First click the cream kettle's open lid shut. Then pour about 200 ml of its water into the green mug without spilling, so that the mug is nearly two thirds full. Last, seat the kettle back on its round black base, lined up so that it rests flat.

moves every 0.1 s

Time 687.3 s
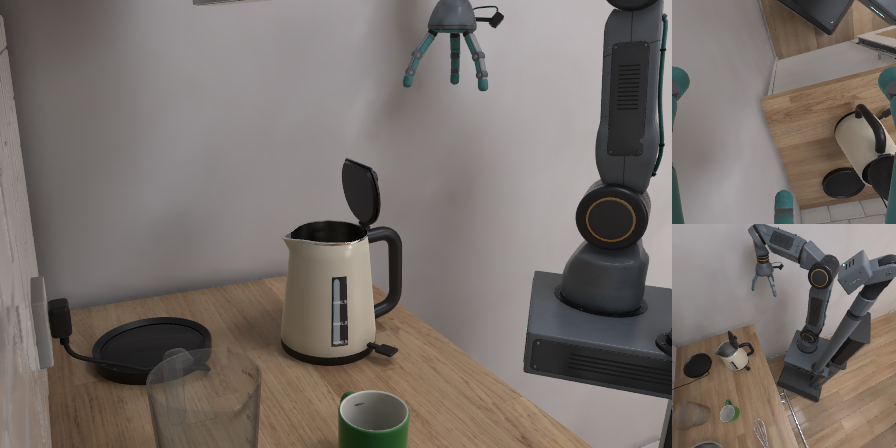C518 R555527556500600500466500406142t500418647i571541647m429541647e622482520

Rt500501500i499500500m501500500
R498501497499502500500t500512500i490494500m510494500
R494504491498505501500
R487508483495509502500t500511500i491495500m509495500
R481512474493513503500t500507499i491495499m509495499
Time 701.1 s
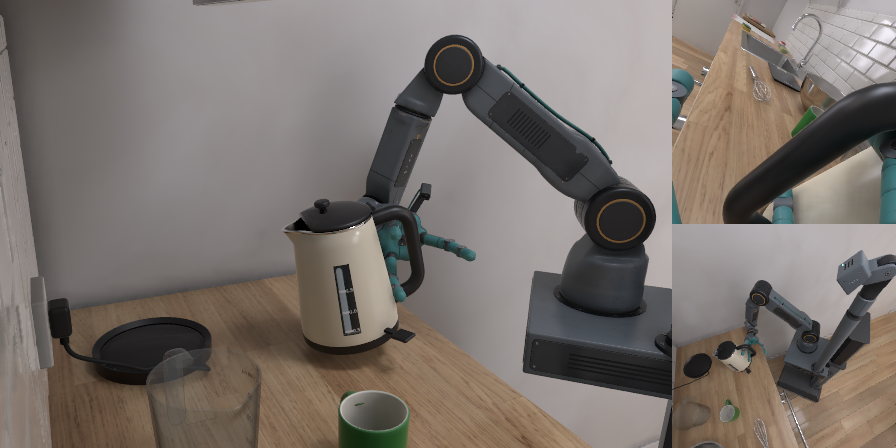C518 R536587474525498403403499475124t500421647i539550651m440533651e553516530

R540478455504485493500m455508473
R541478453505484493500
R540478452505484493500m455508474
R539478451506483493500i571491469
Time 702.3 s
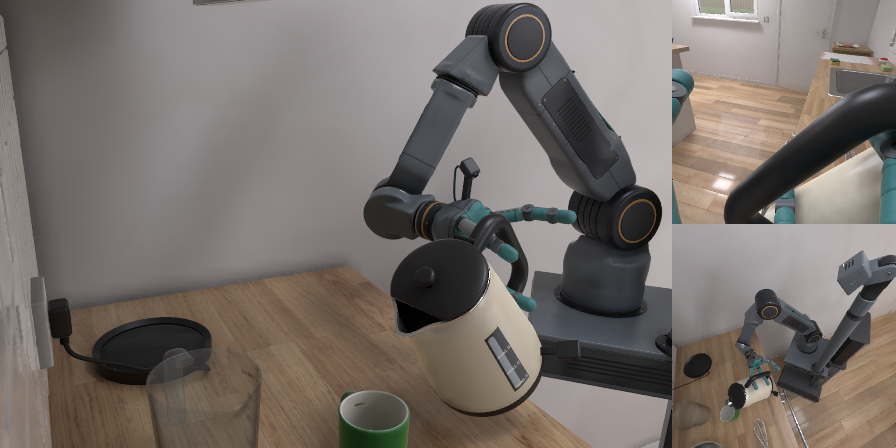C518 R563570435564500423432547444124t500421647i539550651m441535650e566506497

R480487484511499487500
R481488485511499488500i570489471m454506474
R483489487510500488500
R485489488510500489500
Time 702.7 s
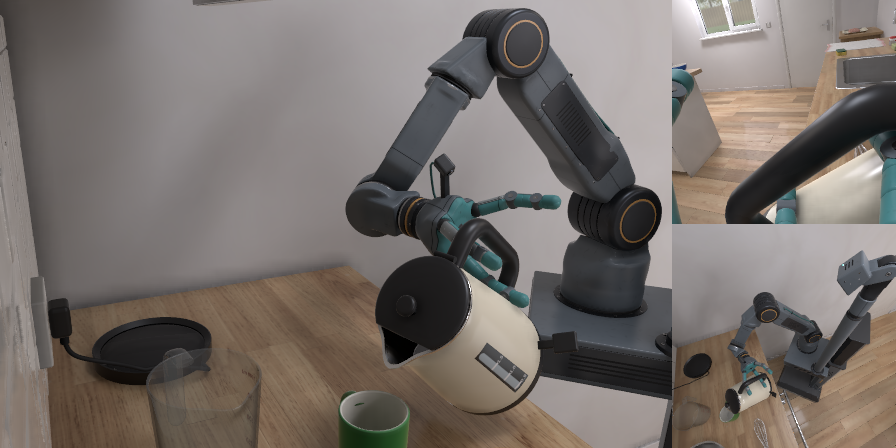C518 R556567429565500424442565450124t500421647i538550650m441537650e564508495

R487488489509500490500m453504474
R488486490508500491500
R490485492507500492500
R492485494506500494500m454502473
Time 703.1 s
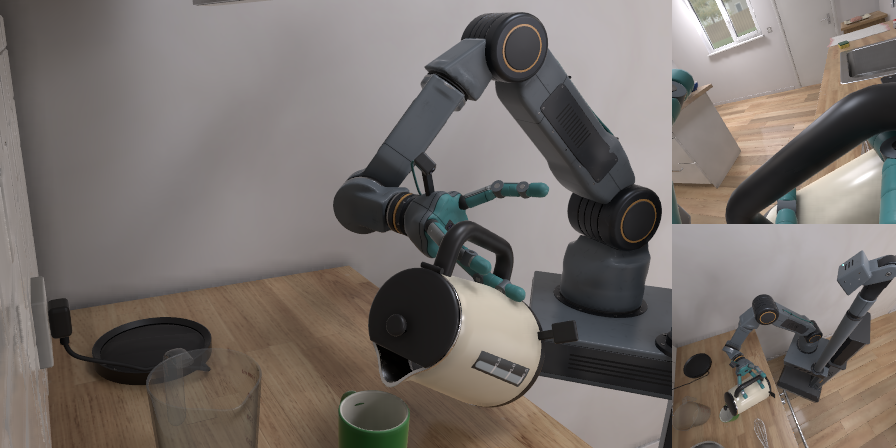C518 R552564426566499425452577457125t500421647i538549650m440538650e563509493

R493487495505500495500
R495489496504501497500m454501473
R497491497503501498500
R499493499m452501473
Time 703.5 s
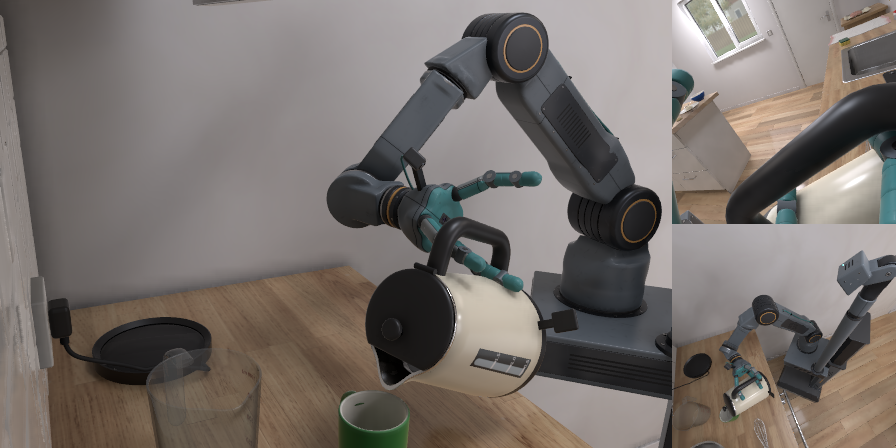C518 R550562424566499424457581461124t500421647i537549650m441538650e563509492

R500494500
Rm451501473
Rm451500472
Rm451500472
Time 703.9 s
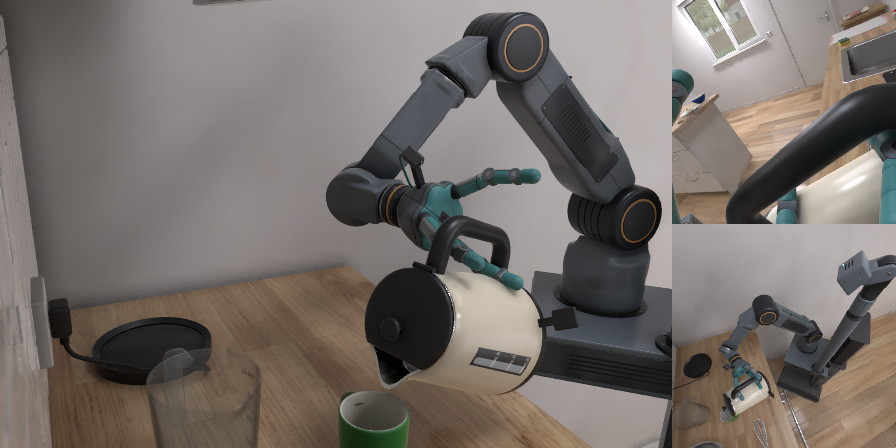C518 R550561424565499424457582462125t500421647i537549650m440539650e563509492

Rm451499472
Rm451499472
Rm450498472
Rm451498472
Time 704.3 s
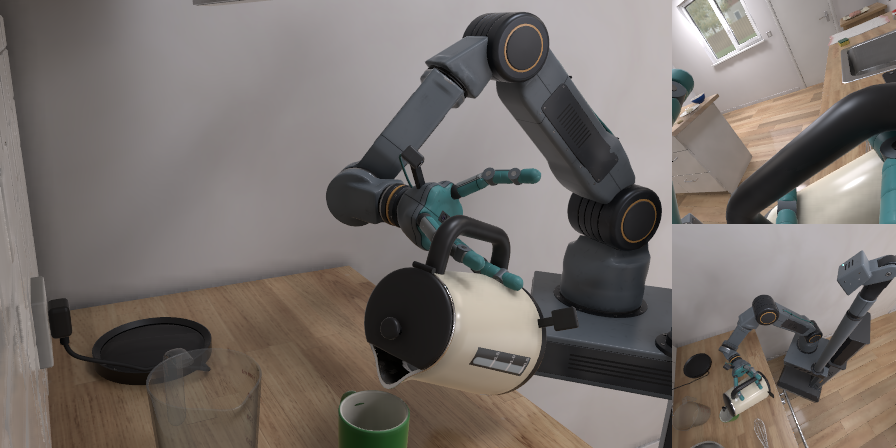C518 R550561424565499424457582462125t500421647i537549650m440539650e563509492

hold
Ri572490471
hold
hold
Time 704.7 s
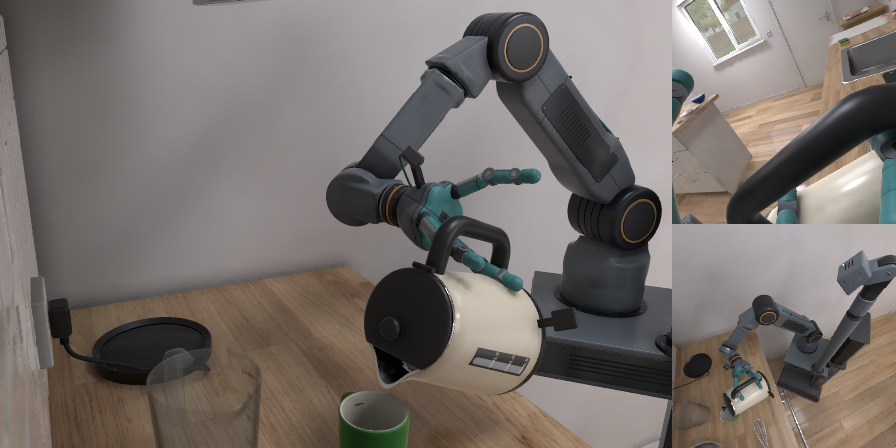C518 R550561424565499424457582462126t500421647i537550650m439539649e563509492

Rm453497473
hold
hold
Rm452497473
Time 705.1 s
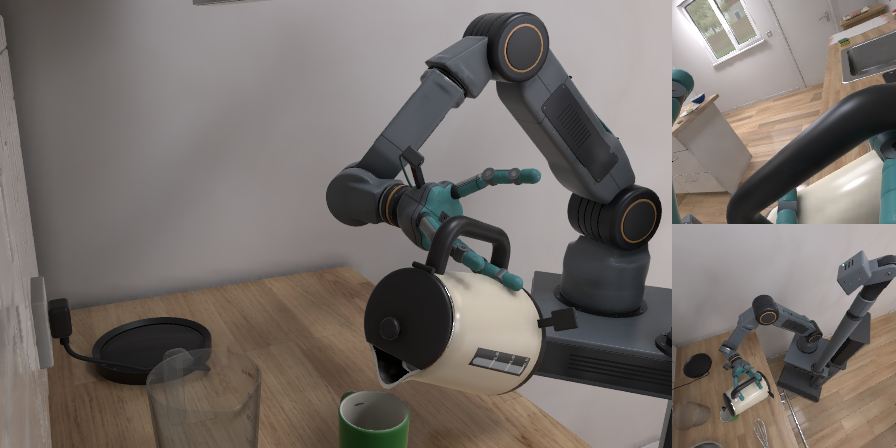C518 R550561424565499424457582462126t500421647i538550650m440539649e563509492

hold
hold
Rm453496473
hold
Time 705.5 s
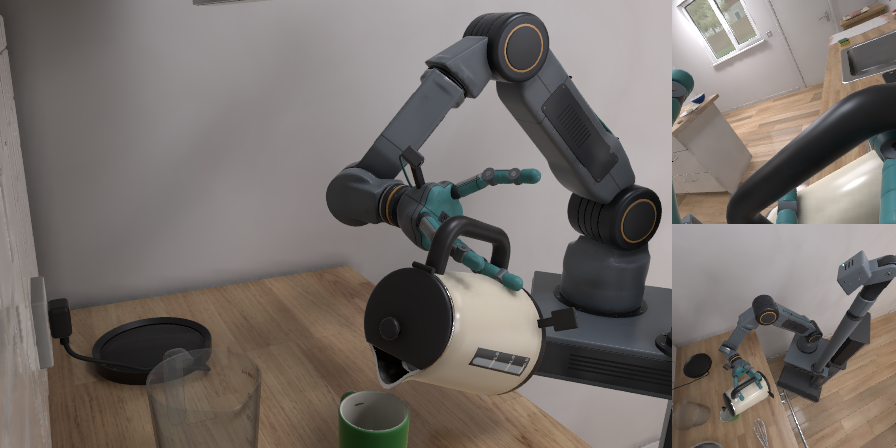C518 R550561424565499424457582462126t500421647i538550650m440539649e563509492

hold
R500495500501500500500
R499493499502500499500i571489471m451498473
R497489497503499497500
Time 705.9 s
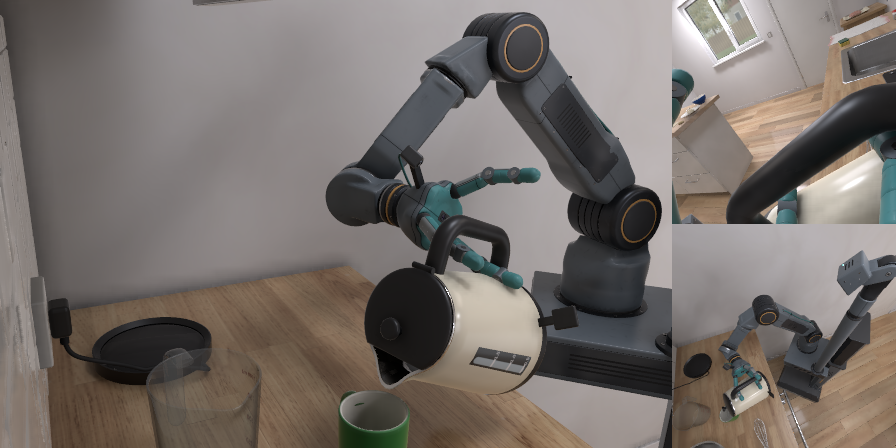C518 R549561423565499424458583462125t500421647i538550650m441538649e563509492

R495486495504499495500m450498473
R493485494505499494500m450498472
R493484493505500493500m450498472
R492484493505500493500m451498472
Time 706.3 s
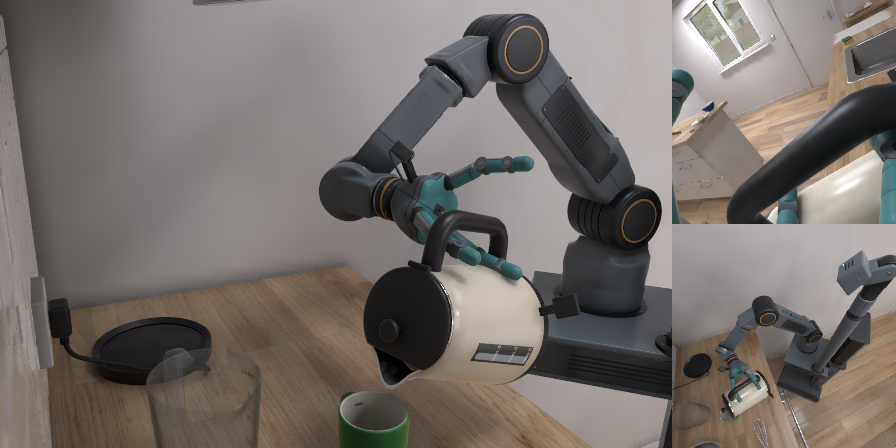C518 R547557421566498425464587466126t500421647i537550650m440539649e563509491

R492484493505500493500
R492487494504500494500
R494490496503500496500
R497492498502500497500
